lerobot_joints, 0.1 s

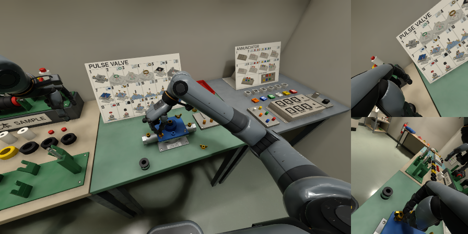R joints 47 35 -35 112 87 -87 -29, 472 15 123, -5 1 -100, -18 98 2, 0, tips 17 39 123, 24 52 125, 6 45 63, -14 43 56. L joints 69 106 -57 113 -96 66 -134, 521 327 235, 0 0 -100, -97 -26 0, 46, tips 17 -4 124, 27 -89 125, 6 -44 75, -13 -40 66. Torso joints 628. Base. Head -8 45. Camera 131 -11 535, 70 -10 -71, -14 -99 0
{"right_j1.pos": 47.2, "right_j2.pos": 34.7, "right_j3.pos": -34.9, "right_j4.pos": 112.3, "right_j5.pos": 87.4, "right_j6.pos": -87.1, "right_j7.pos": -29.2, "right_grip.pos": 0, "right_thumb_x.pos": 17.0, "right_thumb_y.pos": 39.0, "right_thumb_z.pos": 123.4, "right_index_x.pos": 23.9, "right_index_y.pos": 52.1, "right_index_z.pos": 124.7, "right_middle_x.pos": 5.6, "right_middle_y.pos": 44.9, "right_middle_z.pos": 63.3, "right_ring_x.pos": -13.6, "right_ring_y.pos": 43.3, "right_ring_z.pos": 56.0, "left_j1.pos": 69.3, "left_j2.pos": 106.4, "left_j3.pos": -57.3, "left_j4.pos": 113.3, "left_j5.pos": -95.5, "left_j6.pos": 66.3, "left_j7.pos": -133.9, "left_grip.pos": 48, "left_thumb_x.pos": 17.0, "left_thumb_y.pos": -3.6, "left_thumb_z.pos": 123.7, "left_index_x.pos": 27.4, "left_index_y.pos": -88.8, "left_index_z.pos": 125.2, "left_middle_x.pos": 5.6, "left_middle_y.pos": -43.9, "left_middle_z.pos": 74.8, "left_ring_x.pos": -13.1, "left_ring_y.pos": -40.4, "left_ring_z.pos": 66.3, "t1.pos": 627.8, "forward.pos": 0.0, "left.pos": 0.0, "turn_left.pos": 0.0, "pan.pos": -7.9, "tilt.pos": 45.0}

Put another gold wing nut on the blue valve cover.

{"right_j1.pos": 47.0, "right_j2.pos": 35.0, "right_j3.pos": -35.4, "right_j4.pos": 112.7, "right_j5.pos": 86.4, "right_j6.pos": -86.9, "right_j7.pos": -29.4, "right_grip.pos": 0, "right_thumb_x.pos": 22.1, "right_thumb_y.pos": 53.0, "right_thumb_z.pos": 118.5, "right_index_x.pos": 23.0, "right_index_y.pos": 38.0, "right_index_z.pos": 118.3, "right_middle_x.pos": 5.6, "right_middle_y.pos": 45.0, "right_middle_z.pos": 63.2, "right_ring_x.pos": -13.5, "right_ring_y.pos": 43.3, "right_ring_z.pos": 56.0, "left_j1.pos": 69.3, "left_j2.pos": 106.4, "left_j3.pos": -57.3, "left_j4.pos": 113.3, "left_j5.pos": -95.6, "left_j6.pos": 66.3, "left_j7.pos": -133.8, "left_grip.pos": 48, "left_thumb_x.pos": 17.3, "left_thumb_y.pos": -3.4, "left_thumb_z.pos": 123.7, "left_index_x.pos": 27.7, "left_index_y.pos": -88.9, "left_index_z.pos": 125.2, "left_middle_x.pos": 5.6, "left_middle_y.pos": -43.9, "left_middle_z.pos": 74.9, "left_ring_x.pos": -13.3, "left_ring_y.pos": -40.3, "left_ring_z.pos": 65.8, "t1.pos": 627.8, "forward.pos": 0.3, "left.pos": 0.0, "turn_left.pos": 0.0, "pan.pos": -8.0, "tilt.pos": 45.0}
